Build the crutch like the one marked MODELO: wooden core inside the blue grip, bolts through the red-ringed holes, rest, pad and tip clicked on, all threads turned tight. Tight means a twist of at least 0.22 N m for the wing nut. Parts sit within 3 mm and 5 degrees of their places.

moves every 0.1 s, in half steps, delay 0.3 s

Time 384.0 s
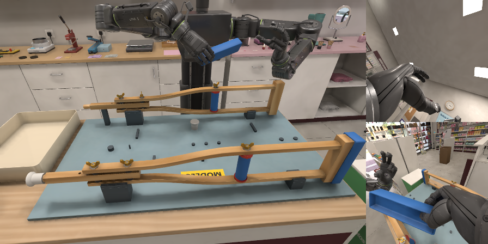C534 R523548433553569548551520416009t514530602i518553606m505551605r489549601l475548592e425525474 L568534437414451512475561575060t512497605i520424606m505425605r492466555l482467550e644546504

L435520504488522498500e456542458
Rt502536478i498467479m500485492l499499500 L460512505e472530477
hold
hold
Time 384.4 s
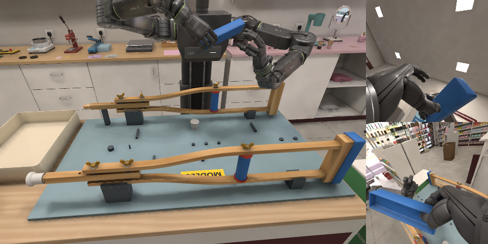C534 R525537437555563555553525419009t514530602i518553606m505551605r490549601l476548591e427521474 L551539439418455534492570571060t512497605i520424606m505424605r492466555l482467550e633556490

Ri498467480m497487493l502500500
R501498503 L501498503
hold
Rm500485491l499500500
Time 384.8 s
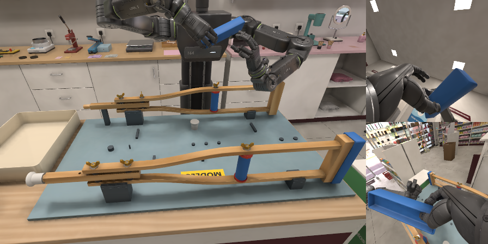C534 R525537437555563555553524419009t515530602i518552606m508551605r490549601l475547591e427521474 L547541439419456538494571570060t512497605i520424606m505424605r492466555l482467550e630560488

hold
L501498503
R501500503m496487493l502499500
hold
